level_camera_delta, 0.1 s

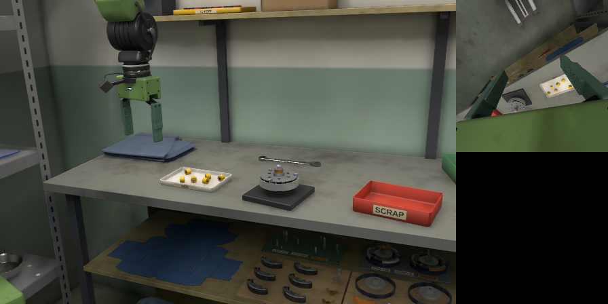R -221 280 1090, 0 100 0, -74 0 67, 104. Base. Camera 511, -1 30 96, 100 4 0

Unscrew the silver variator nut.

R500500500500500500500 B526508494
